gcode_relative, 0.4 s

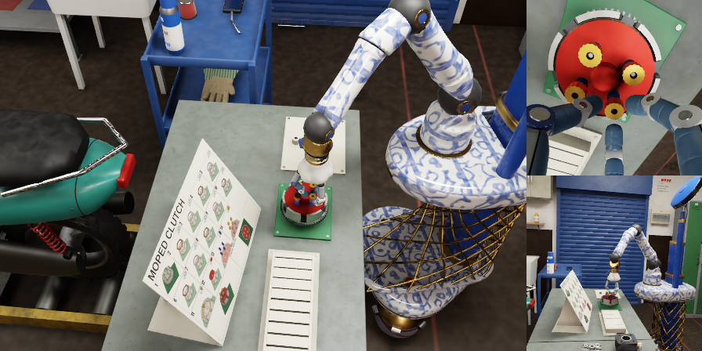R 482 136 111, 0 0 -100, -94 34 0, 26, tips 0 -21 147, 18 10 146, -18 10 147. Base. Camera 735 972 1212, -9 -64 -76, -99 15 -1

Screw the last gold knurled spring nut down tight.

G91 G1 X-0.1 Y0.2 Z-4.4 A0.2 B0.0 C48.2 S26.0
